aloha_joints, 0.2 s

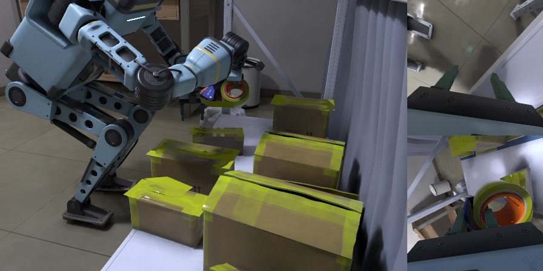R joints 97 22 -56 94 80 -69 -124, 579 31 588, 0 71 -70, -1 -70 -71, 33. L joints 61 42 -57 123 35 -93 -11, 377 188 373, 1 0 -100, 96 28 0, 74. Torso joints 111. Base. Camera 683 -1183 899, -17 90 -40, 98 18 0
[1.057, 0.730, -0.997, 2.140, 0.618, -1.624, -0.193, 0.67, 1.701, 0.378, -0.982, 1.641, 1.404, -1.201, -2.164, 0.30, 0.111, 0.000, 0.000, 0.000]

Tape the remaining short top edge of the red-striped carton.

[1.056, 0.732, -0.996, 2.141, 0.618, -1.621, -0.193, 0.67, 1.704, 0.377, -0.983, 1.641, 1.404, -1.204, -2.160, 0.21, 0.112, -0.002, -0.018, -0.029]
